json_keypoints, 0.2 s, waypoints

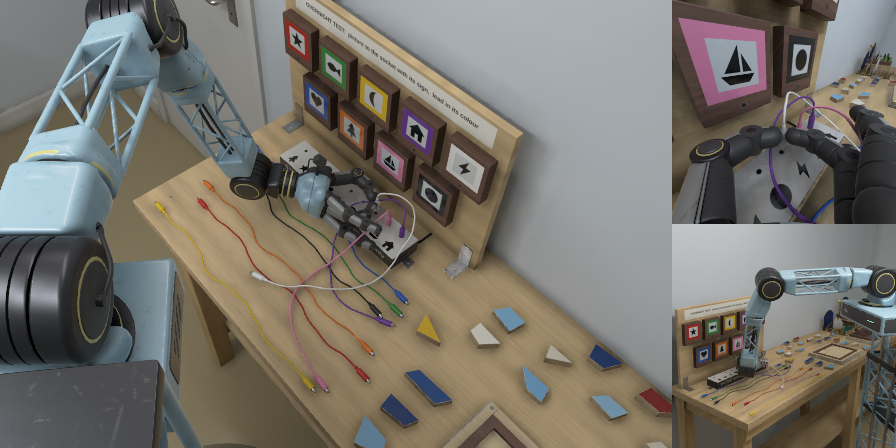R 553 -458 81, -24 -96 -16, -97 24 0, 3, tips 0 -15 160, 30 94 176, 0 12 163, -30 95 176. Base. Camera -302 -284 1156, 60 -6 -80, -10 -99 0
{"arm": {"points": [581.8, -342.9, 100.1, 564.4, -460.7, 81.3, 542.1, -455.1, 81.3], "thumb": [0.0, -14.5, 159.6], "index": [30.3, 94.2, 176.3], "middle": [0.0, 11.8, 162.8], "ring": [-30.3, 94.8, 176.3]}, "base": [0.0, 0.0, 0.000]}

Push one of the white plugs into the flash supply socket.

{"arm": {"points": [582.0, -342.7, 97.4, 563.2, -460.2, 78.5, 543.8, -455.4, 78.5], "thumb": [0.0, -2.6, 151.6], "index": [30.3, 94.4, 176.1], "middle": [0.0, -8.2, 149.8], "ring": [-30.3, 94.7, 176.4]}}
